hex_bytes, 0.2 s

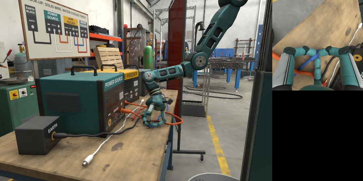R 61 336 743, -29 79 -54, -95 -32 3, 13, tips 0 -14 136, 10 6 135, -17 10 136. Base. Camera 344, 0 22 98, 100 1 0

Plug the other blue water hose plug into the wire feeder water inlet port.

83E8297A37757D279AFF88008008007F37FE7F980D7F67F7800800800
